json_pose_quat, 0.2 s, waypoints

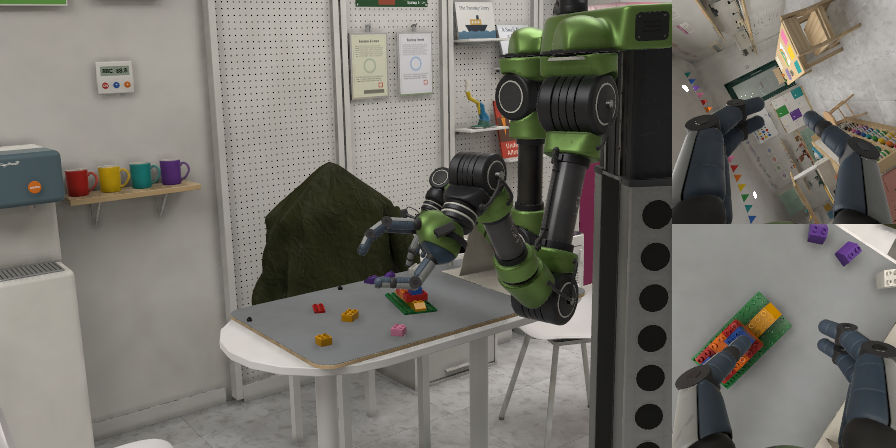R 354 -468 862, 28 -25 -93, -42 -90 11, 74, tips 0 -46 145, 12 45 146, -12 45 147. L 490 550 1113, 91 28 -29, -39 38 -84, 43, tips 0 30 145, 12 -29 146, -12 -29 146. Base. Camera 512 1730 1422, 3 -98 -20, -100 -2 -4
{"right": {"position": [0.354, -0.468, 0.862], "rotation": [0.094, 0.961, -0.202, 0.166], "gripper": 0.074, "thumb": [0.000, -0.046, 0.145], "index": [0.012, 0.045, 0.146], "middle": [-0.012, 0.045, 0.147]}, "left": {"position": [0.490, 0.550, 1.113], "rotation": [0.551, -0.509, 0.623, -0.225], "gripper": 0.043, "thumb": [0.000, 0.030, 0.145], "index": [0.012, -0.029, 0.146], "middle": [-0.012, -0.029, 0.146]}, "base": [0.000, 0.000, 0.000]}

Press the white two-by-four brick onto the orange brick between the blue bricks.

{"right": {"position": [0.348, -0.516, 0.864], "rotation": [0.272, 0.940, 0.052, 0.202], "gripper": 0.075, "middle": [-0.012, 0.045, 0.146]}, "left": {"position": [0.491, 0.550, 1.113], "thumb": [0.000, 0.030, 0.146], "index": [0.012, -0.030, 0.146], "middle": [-0.012, -0.030, 0.146]}}
